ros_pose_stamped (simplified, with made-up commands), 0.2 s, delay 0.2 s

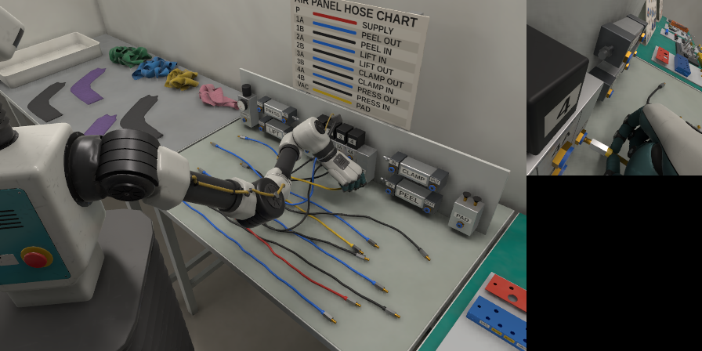R 380 -668 31, 17 -18 -97, -71 -70 1, 0, tips 18 37 107, 20 53 108, 7 46 63, -10 43 55, -22 42 51. Base. Camera -546 -407 854, 78 0 -63, -6 -100 -7
pose: {position: {x: 0.3799, y: -0.6676, z: 0.0312}, orientation: {x: 0.916, y: -0.382, z: 0.114, w: 0.052}}
gripper: {position: 0.0000}
thumb: {thumb_x: 0.0176, thumb_y: 0.0369, thumb_z: 0.1067}
index: {index_x: 0.0197, index_y: 0.0527, index_z: 0.1078}
middle: {middle_x: 0.0068, middle_y: 0.0456, middle_z: 0.0627}
ring: {ring_x: -0.0100, ring_y: 0.0432, ring_z: 0.0553}
little: {little_x: -0.0219, little_y: 0.0421, little_z: 0.0506}
base: {forward: 0.0000, left: 0.0000, turn_left: 0.000}

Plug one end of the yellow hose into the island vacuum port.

pose: {position: {x: 0.3812, y: -0.6702, z: 0.0315}, orientation: {x: 0.916, y: -0.382, z: 0.114, w: 0.052}}
gripper: {position: 0.0006}
thumb: {thumb_x: 0.0206, thumb_y: 0.0569, thumb_z: 0.0937}
index: {index_x: 0.0235, index_y: 0.0346, index_z: 0.0948}
ring: {ring_x: -0.0105, ring_y: 0.0430, ring_z: 0.0556}
little: {little_x: -0.0221, little_y: 0.0420, little_z: 0.0510}
base: {forward: 0.0001, left: -0.0001, turn_left: 0.000}
